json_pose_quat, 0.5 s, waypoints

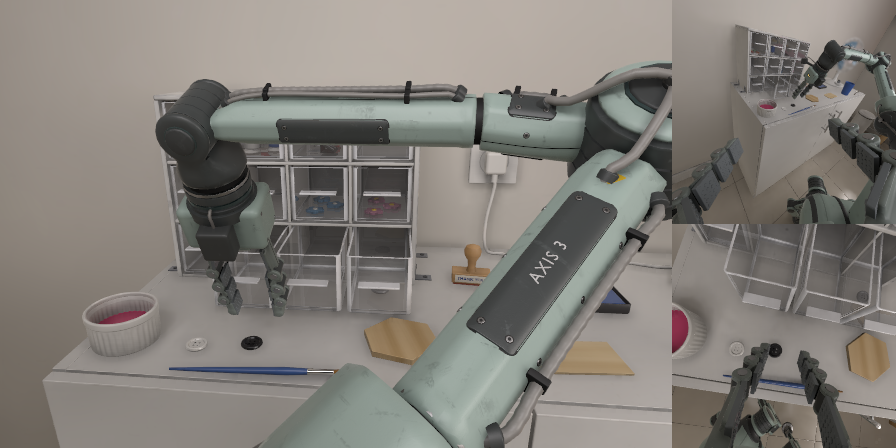R 418 -402 71, 27 -30 -92, -72 -70 2, 44. L 465 37 204, 7 -95 -32, -90 -20 40, 116. Camera -42 -172 339, 75 -58 -33, -62 -79 -2
{"right": {"position": [0.418, -0.402, 0.071], "rotation": [0.087, 0.902, -0.379, 0.187], "gripper": 0.044}, "left": {"position": [0.465, 0.037, 0.204], "rotation": [0.480, 0.699, -0.413, 0.333], "gripper": 0.116}}

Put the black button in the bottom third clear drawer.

{"right": {"position": [0.422, -0.388, 0.064], "rotation": [0.079, 0.903, -0.379, 0.187]}, "left": {"rotation": [0.480, 0.698, -0.413, 0.333]}}
